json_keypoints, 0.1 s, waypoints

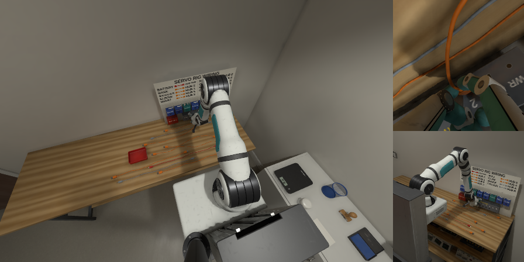R 711 -65 49, 65 0 -76, 76 0 65, 38, tips 0 28 100, 9 0 147, 16 22 108, -15 20 107, -9 0 146. Camera 11 163 949, 53 -19 -83, -33 -95 0
{"arm": {"points": [632.7, -65.2, 140.1, 688.5, -65.2, 30.0, 732.6, -64.9, 67.5], "thumb": [0.0, 28.3, 99.6], "index": [8.5, -0.4, 146.6], "middle": [16.1, 21.6, 107.9], "ring": [-15.3, 20.4, 107.4], "little": [-8.8, -0.1, 146.3]}}

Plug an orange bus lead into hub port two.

{"arm": {"points": [632.9, -65.4, 141.7, 690.3, -65.4, 32.4, 734.3, -65.0, 71.1], "thumb": [0.0, 28.2, 99.7], "index": [5.6, -6.0, 145.8], "middle": [16.1, 21.7, 107.9], "ring": [-15.4, 20.6, 107.4], "little": [-4.9, -6.7, 146.6]}}
